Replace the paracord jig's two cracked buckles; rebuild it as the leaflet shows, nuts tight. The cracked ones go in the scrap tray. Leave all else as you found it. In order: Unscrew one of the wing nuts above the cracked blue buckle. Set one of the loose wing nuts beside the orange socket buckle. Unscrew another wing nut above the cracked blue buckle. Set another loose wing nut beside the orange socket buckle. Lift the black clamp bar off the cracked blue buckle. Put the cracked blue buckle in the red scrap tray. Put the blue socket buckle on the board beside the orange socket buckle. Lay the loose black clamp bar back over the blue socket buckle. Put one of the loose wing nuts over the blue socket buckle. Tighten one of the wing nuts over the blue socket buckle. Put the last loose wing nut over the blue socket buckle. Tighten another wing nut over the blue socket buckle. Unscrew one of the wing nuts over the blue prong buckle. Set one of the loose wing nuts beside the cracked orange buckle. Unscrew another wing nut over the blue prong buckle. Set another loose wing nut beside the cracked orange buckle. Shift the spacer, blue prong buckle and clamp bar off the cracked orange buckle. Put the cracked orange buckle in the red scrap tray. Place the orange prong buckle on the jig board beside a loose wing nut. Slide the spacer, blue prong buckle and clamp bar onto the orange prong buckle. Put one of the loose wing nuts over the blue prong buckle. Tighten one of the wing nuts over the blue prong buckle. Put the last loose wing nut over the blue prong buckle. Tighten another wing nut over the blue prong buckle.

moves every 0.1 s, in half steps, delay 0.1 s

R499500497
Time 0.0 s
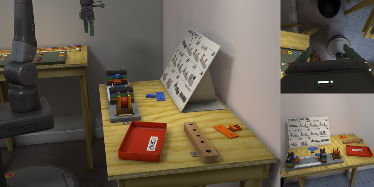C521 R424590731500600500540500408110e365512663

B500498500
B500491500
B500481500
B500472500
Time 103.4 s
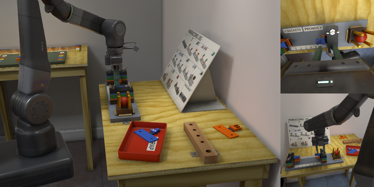C521 R470617594499600499514499401036e406510548

R452500504
R456498476
R473498459
R505498460
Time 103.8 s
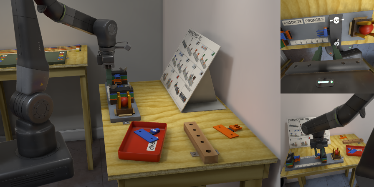C521 R462617593500600500515500401035e402509545

R534500469
R551500490
R551498513
R527500537
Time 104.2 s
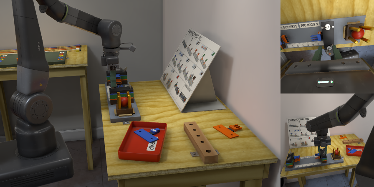C521 R468617589499600500514500401036e403509545

R495500548
R469498534
R454500505
R455498477
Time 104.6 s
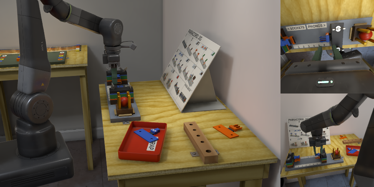C521 R466617596500600499514499401035e405510549

R468498463
R495498463
R519500469
R527500484
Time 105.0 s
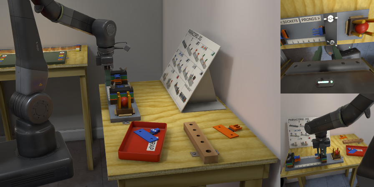C521 R462616589500600500515500401035e400509542

R525500498
hold
R504500502
hold
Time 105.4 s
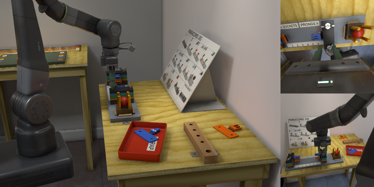C521 R466617589500600500515500401035e402509544

hold
hold
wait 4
R502510492500500500489
R502518486500500500464
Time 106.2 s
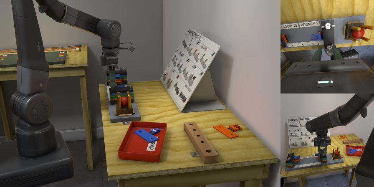C521 R466617588500600500515500401035e402509544

R501512489
hold
hold
hold
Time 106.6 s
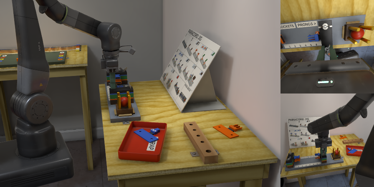C521 R467619587500600500515500401015e403509544

R500500500
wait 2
R500486500
R499474502
R494472513
R491480529
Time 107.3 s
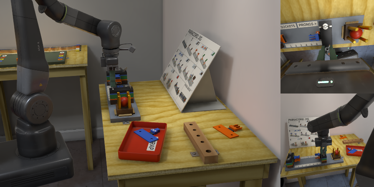C521 R467616587500600500515500401014e401509543

R485492546
R482506558
R485526546
R493544525
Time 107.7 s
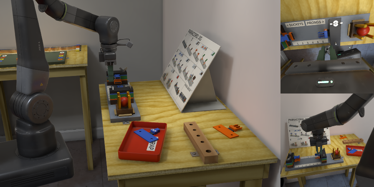C521 R464615596500600499515499401014e402509546

R498564510
R499576502
R500570500
R499554497
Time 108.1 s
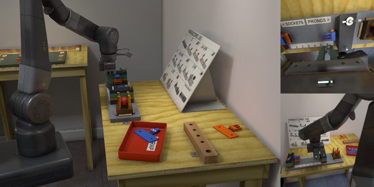C521 R463630600500600499515500401014e410511556

R499532497
R500512500500500500510
R500504500
hold
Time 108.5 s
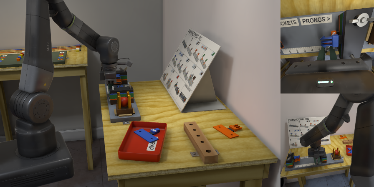C521 R463636600500600500515500401014e412512559

hold
hold
R499498497
hold
hold
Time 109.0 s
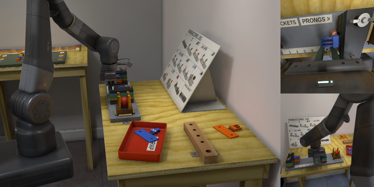C521 R463636600500600499515500401024e412512559

hold
R500484500
R500464500
R498440499
R498424499
